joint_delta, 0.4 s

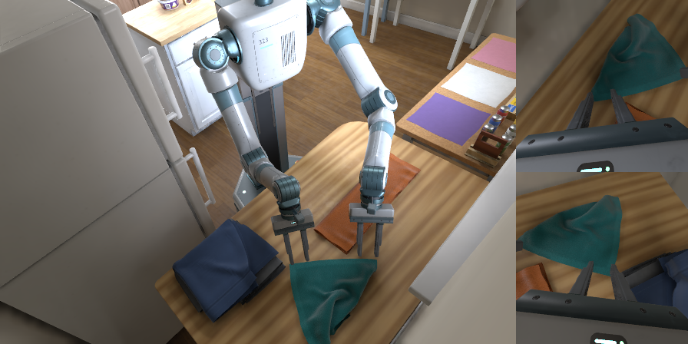R joints 24 -1 5 101 -10 -96 11, 691 -302 840, 46 -16 -88, -33 -95 0, 40. L joints 58 1 -64 59 42 -61 15, 795 -100 841, 42 -31 -85, -59 -81 0, 42. Torso joints 770. Base. Camera 1108 -550 1882, -60 23 -76, 49 86 -12

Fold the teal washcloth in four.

R496501501475501528504500 L498482500451502529479500 B500500500
